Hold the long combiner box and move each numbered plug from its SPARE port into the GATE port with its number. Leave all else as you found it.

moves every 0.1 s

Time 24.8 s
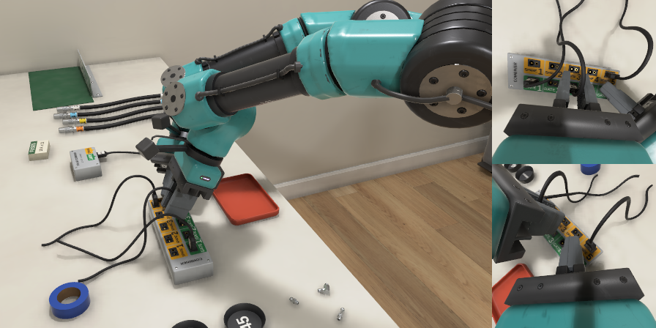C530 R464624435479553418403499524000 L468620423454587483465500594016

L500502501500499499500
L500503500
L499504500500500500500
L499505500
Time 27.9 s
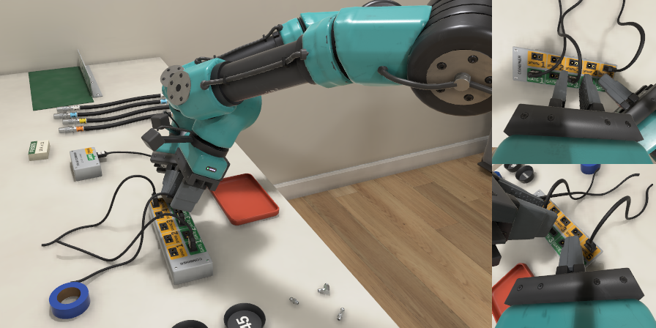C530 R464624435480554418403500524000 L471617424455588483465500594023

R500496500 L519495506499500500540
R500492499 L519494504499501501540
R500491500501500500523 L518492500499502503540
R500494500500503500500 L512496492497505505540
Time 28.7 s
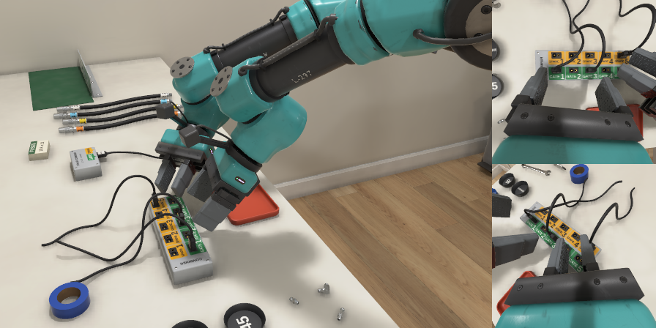C530 R464619436465551421408499540023 L479616416437576483482506598086

R501494503497517503500 L494506476493510511500
R500494502497517503500 L484508478494508508500
R499495502497517503500 L474509480496506506500
R498496502497517503500 L473508485498503504500
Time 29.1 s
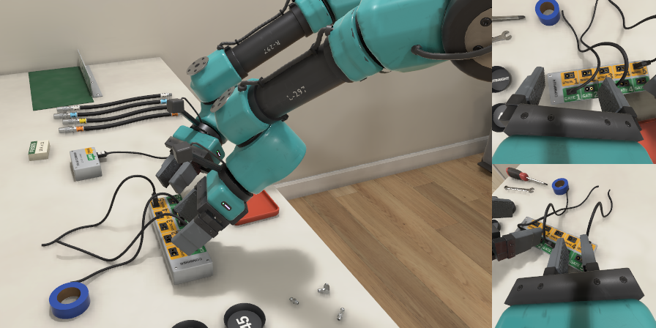C530 R464617437446546429420497560023 L473619408428567485491512599090

R497496502497517503500 L480506491499502502500
R496496502497516503500 L489506496499501501500
R495497501497516502500 L496508499
R494498500497517502500 L500509500
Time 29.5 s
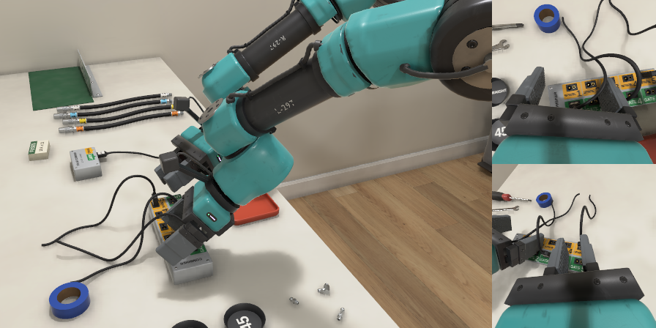C530 R462615437426540446440498580023 L468622405426566486493513599090

R493498500497517503500 L501509500
R493499500497515503500 L501512499
R493500501497514503500 L501516499
R494500501498511502500 L501516499
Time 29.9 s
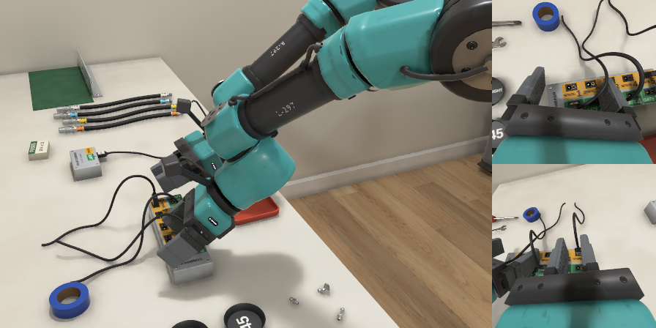C530 R459615437415536462459499591023 L468623405425565488492510599089

R495500501498507502500
R497502500499504501500
R499505500
R500504500
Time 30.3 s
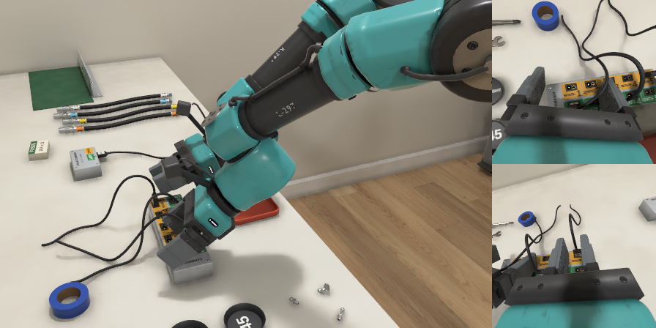C530 R458616437412535466464500593023 L468623405425565489492509599089

R499504500
hold
hold
hold
R498503500 L501517500
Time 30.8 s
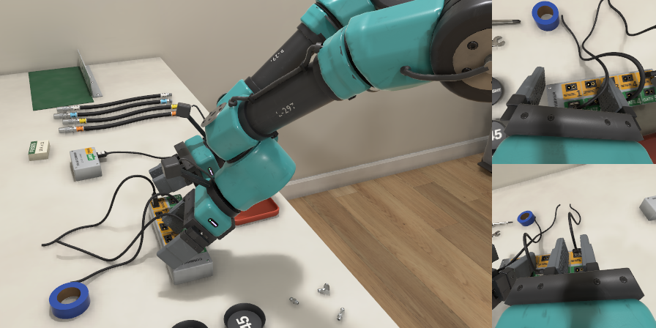C530 R458617437412534466464500593023 L468623405425565489492508599089

R496506499 L502518500
R495510498500501500500 L502520499
R495511498 L502522499
R495511499
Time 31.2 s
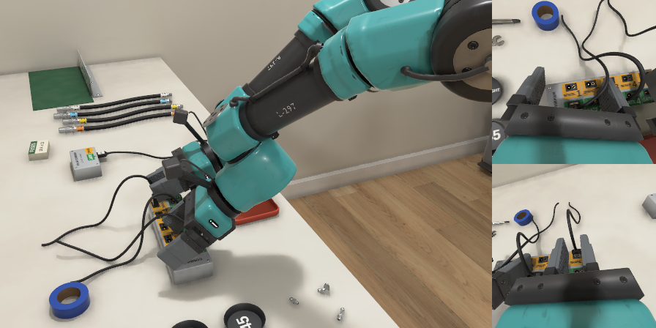C530 R456620437412534467464500593023 L468623405424564489492507599089

R495510499
R496506500
R498504500
hold
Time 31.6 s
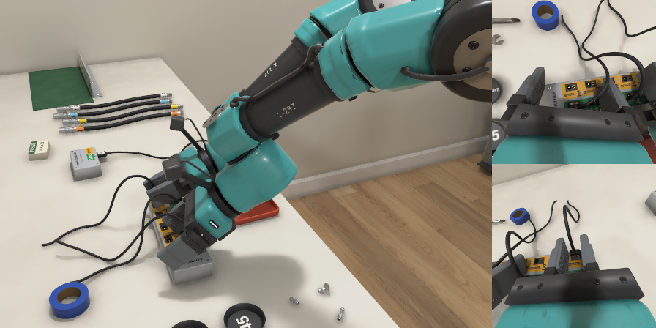C530 R455623436412534467464500593023 L468623405424564490492507599089

R500501500500500500477
hold
hold
hold
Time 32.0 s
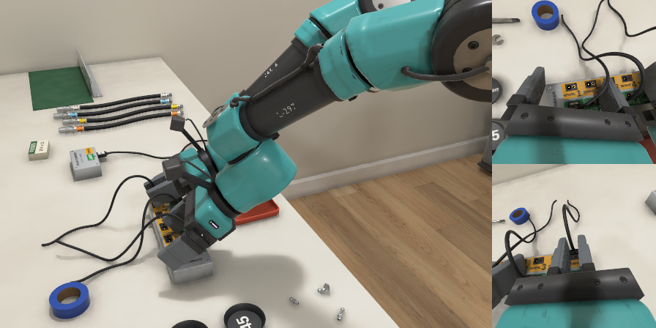C530 R455623436412534467464500593016 L468623405424564490492506599089

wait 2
R499498500
R499494500
R500490500
R500486500
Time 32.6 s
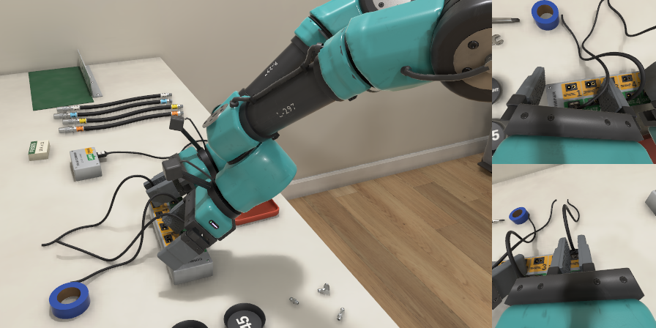C530 R455622436412535467465499593016 L468623405424565490492506599089

R499483500
R499482499
R499491499
R500497500
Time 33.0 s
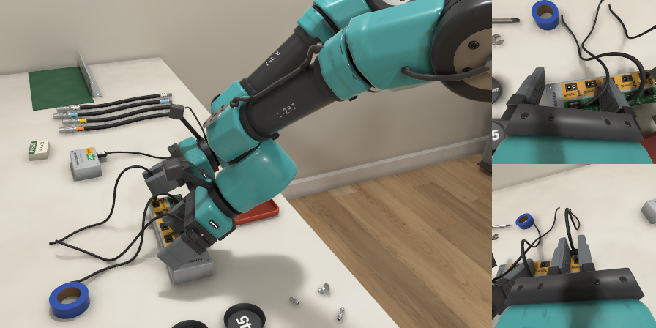C530 R455617436412534467464500593016 L468623405424564490492506599089

hold
R499500500
hold
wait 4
R499501501
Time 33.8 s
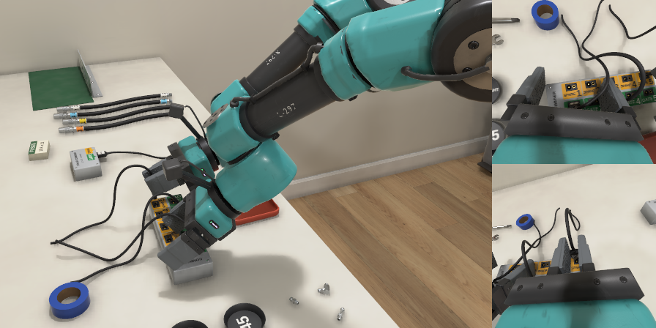C530 R455616436412534467464500593016 L468623405424564490492506599089

hold
hold
hold
L501513500
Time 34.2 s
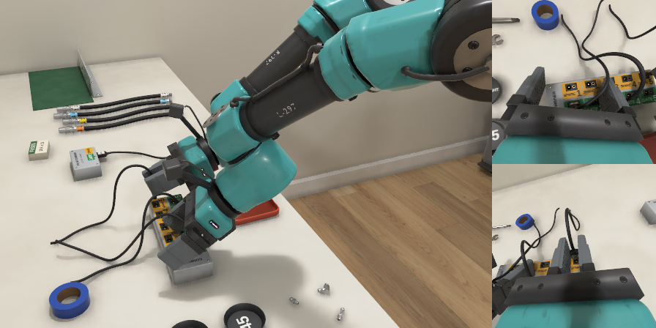C530 R455616436412534467464500593016 L468623405424564490492506599089

L500506500
L500501500
R501500500 L500497500
R505498502 L500493500
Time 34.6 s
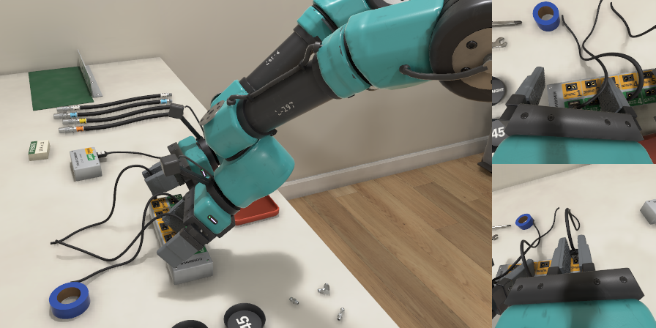C530 R455617437412534467464500593016 L468622405426566487493512599090

R511496504 L501490500
R521492507 L506489502
R529490505 L514487503
R528492491 L522484497
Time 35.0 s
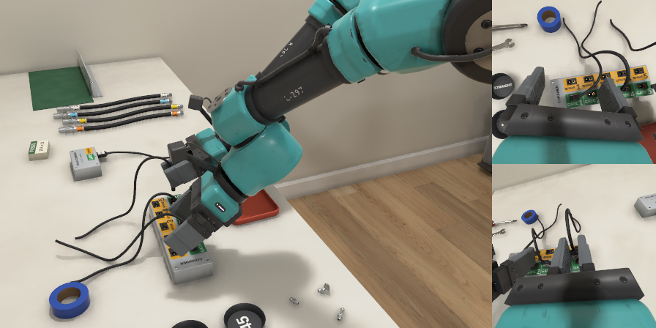C530 R465613439412534467465500594016 L472617406426566486493513599090

R523496474500499500500 L527483485
R518499463 L525489469
R515500461 L519498459
R512503460 L506508459
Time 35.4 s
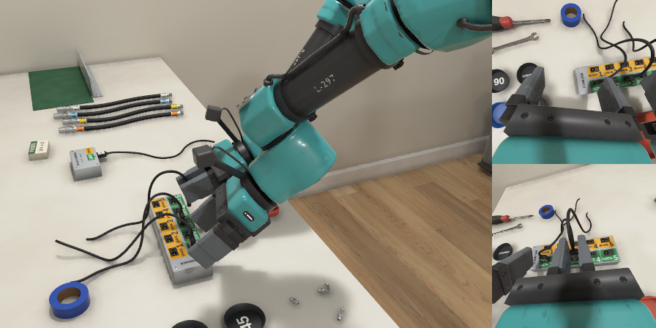C530 R473613423412534466464500593016 L481614392426566486493513599090

R507506463 L493515467
R499512476499499500500 L486517479
R494516489 L486515490500499500500
R494513497 L491512497
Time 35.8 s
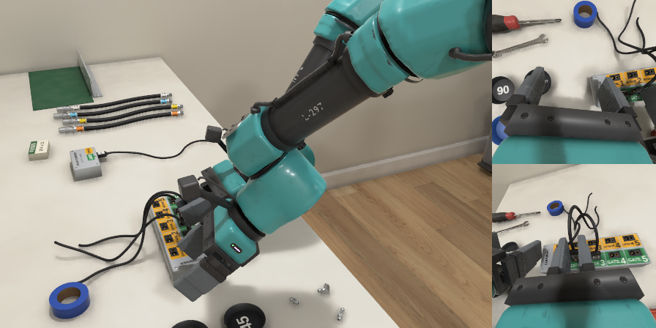C530 R473617415413534465463500593016 L477620385426566486492513599090

R498507499 L497510498
R500503501 L500510500
R500502500 L501510500
R500502500 L501509500
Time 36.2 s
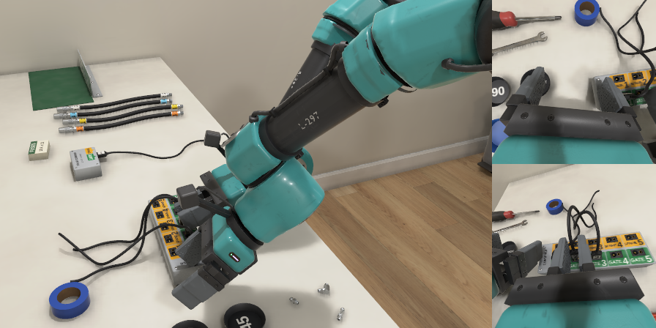C530 R472619414413534465463500593016 L476623384425565486492512599089

R500502500
hold
hold
hold
R500501499501501500500
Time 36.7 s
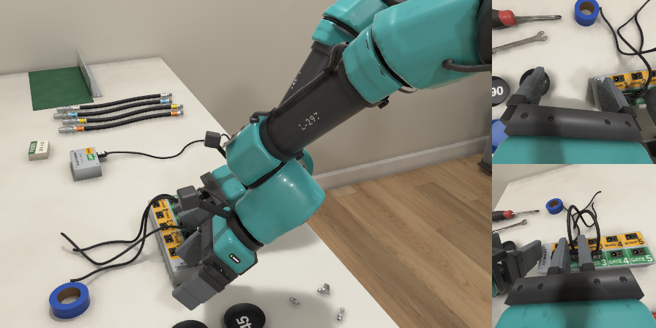C530 R472619414413534465463500593016 L476623384425565487492510599089

R500502499501502499500
R500503500
R500504500
R499505500
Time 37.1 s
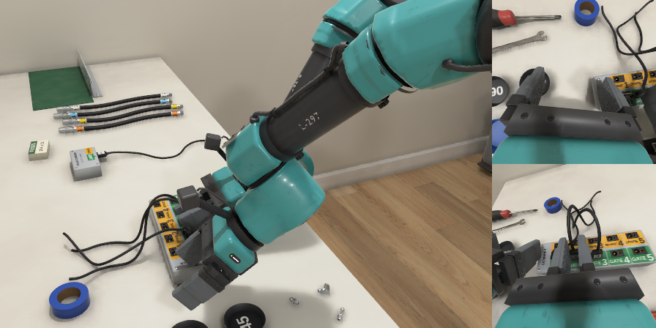C530 R472620414412535467465500594016 L476623384425565487492510599089

R500506500
R500507500
R500508500
hold
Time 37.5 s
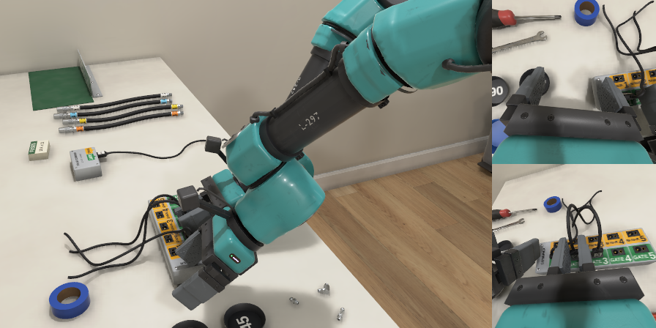C530 R472621414412534467465500594016 L476623384425565487492510599089

hold
R500509500
R500512500
R501513500
R501515500
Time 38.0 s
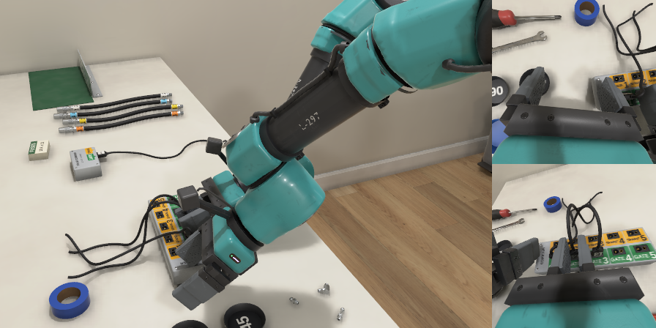C530 R472622414412533467465500594016 L476623384425565487492510599090

R501515499
R501513499
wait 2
R500507500
R500503500501500498510
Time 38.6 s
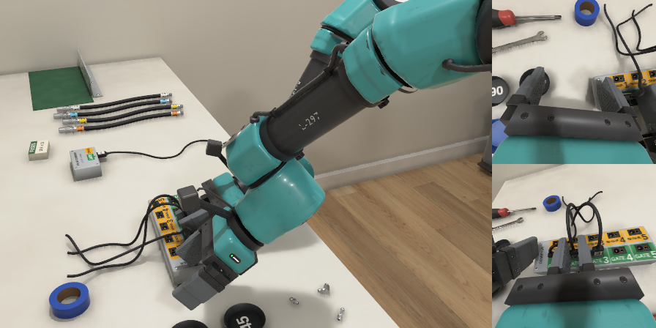C530 R472623414412533467465500594016 L476623384425565487492510599089

R500502500500500498507
R500501500500500499500
hold
R500499500
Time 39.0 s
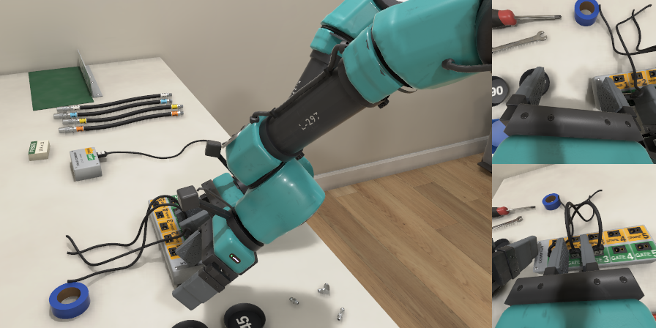C530 R472623414412535467465500594023 L476623384425565487492510599089

R501494500
R502488500
R502485500
R502485500
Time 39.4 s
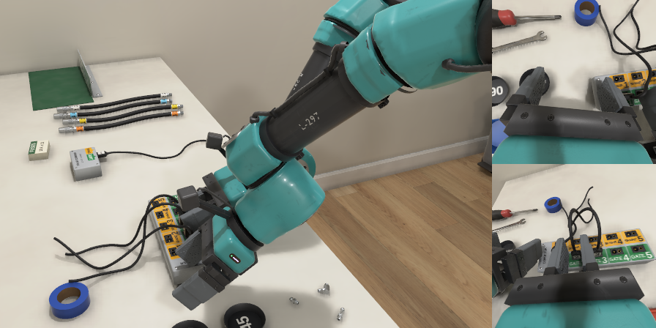C530 R473619414412535467465500594023 L476623384425565487492510599089

R506489502 L500505500
R511492504 L500502500
R516495506 L500498500
R518494507 L500495500
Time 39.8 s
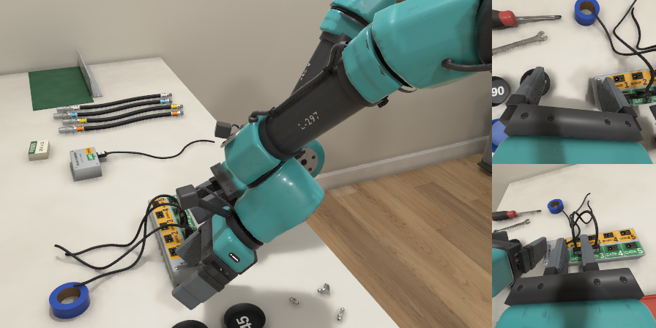C530 R478615416412535467465500594023 L476622384426566486492512599090

R515491509 L500492500
R511487511 L501491500
R510481514 L505489499
R512476518 L510487497
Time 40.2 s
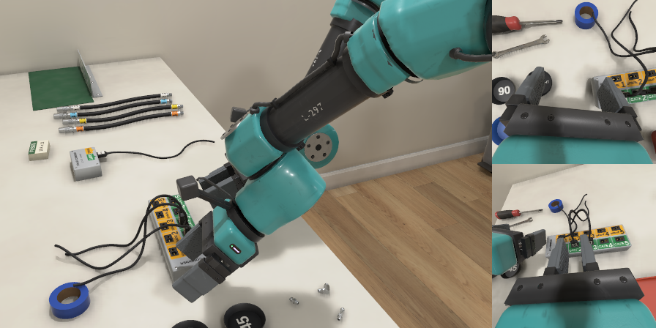C530 R483610421412535467465500594023 L477619384426566485492513599090

R515472522 L517481495
R516471522500500500527 L522475494
R514473519 L525471493
R511479515 L526471493500500500460
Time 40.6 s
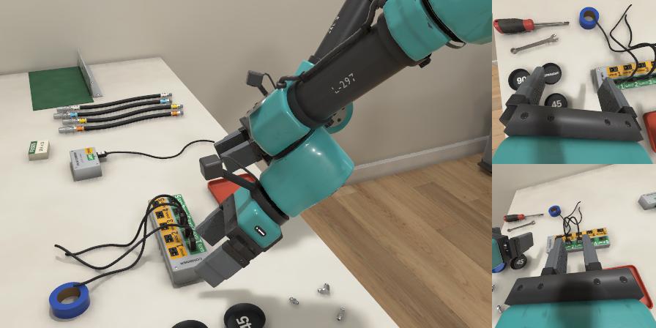C530 R489598430412535467465500594033 L486609382426566485492513599090

R508485512 L524473494
R504492507 L518480495
R501496503 L512486496
L508491498
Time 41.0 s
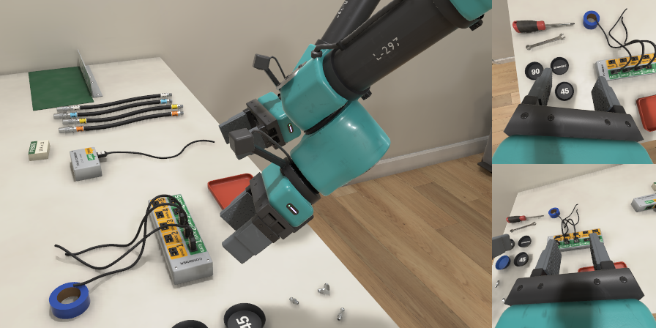C530 R492593433412535467465500594050 L494599380426565486492513599063

hold
L501499500
hold
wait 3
R501499499
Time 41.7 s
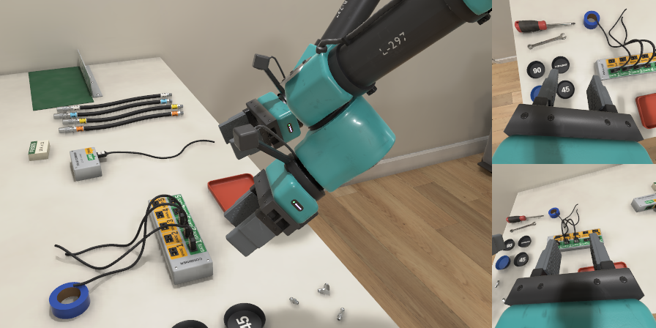C530 R492593433412535467465500594050 L495598380426565485492513599050

hold
hold
hold
hold
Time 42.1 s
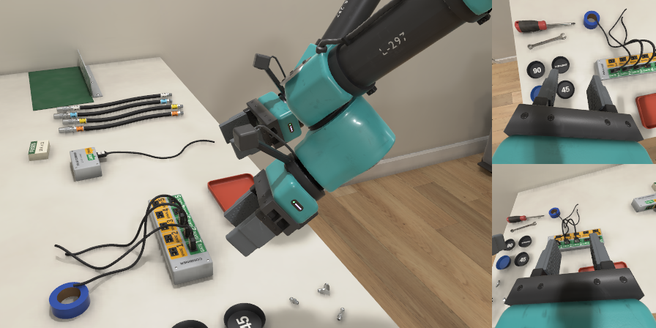C530 R492593433412535467465500594050 L495598380426565485492513599050

hold
hold
hold
hold
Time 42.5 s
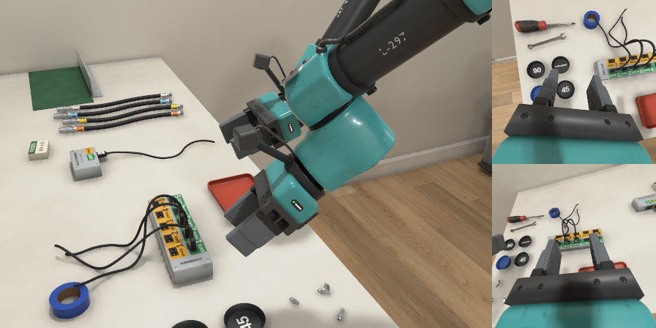C530 R492593433412535467465500594050 L495598380426565485492513599050

done
